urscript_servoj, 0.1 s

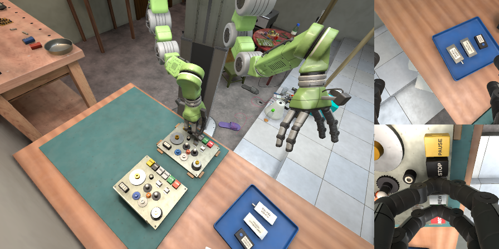R joints -39 0 54 59 53 -127 -76, 452 149 906, 7 23 -97, -96 29 0, 0, tips 18 -5 145, 18 4 145, -18 5 146, -18 -4 145. L joints 31 -17 84 73 42 -125 136, 510 470 1120, 53 36 -77, 56 -83 0, 126, tips 18 74 147, 18 -74 147, -18 -74 147, -18 74 147. Torso joints 712. Base. Camera 886 219 1518, -58 -16 -80, -35 93 8
servoj([-0.6841, 0.0043, 0.9448, 1.0365, 0.9222, -2.2144, -1.3324]) # right
rq_move(255) # right
set_thumb([0.018, -0.005, 0.145]) # right
set_index([0.018, 0.004, 0.145]) # right
set_middle([-0.018, 0.005, 0.146]) # right
set_ring([-0.018, -0.004, 0.145]) # right
servoj([0.5485, -0.2930, 1.4575, 1.2815, 0.7282, -2.1742, 2.3656]) # left
rq_move(0) # left
set_thumb([0.018, 0.074, 0.147]) # left
set_index([0.018, -0.074, 0.147]) # left
set_middle([-0.018, -0.074, 0.147]) # left
set_ring([-0.018, 0.074, 0.147]) # left
set_torso([0.712])
set_base([0.000, 0.000, 0.0000])

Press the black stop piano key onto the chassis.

servoj([-0.6716, -0.0331, 0.9562, 1.0617, 0.9287, -2.2191, -1.3415]) # right
set_thumb([0.018, 0.031, 0.116]) # right
set_index([0.018, -0.044, 0.099]) # right
set_middle([-0.018, -0.044, 0.098]) # right
set_ring([-0.018, 0.045, 0.098]) # right
servoj([0.5491, -0.2901, 1.4545, 1.2793, 0.7268, -2.1715, 2.3637]) # left
set_base([0.000, 0.000, -0.0004])
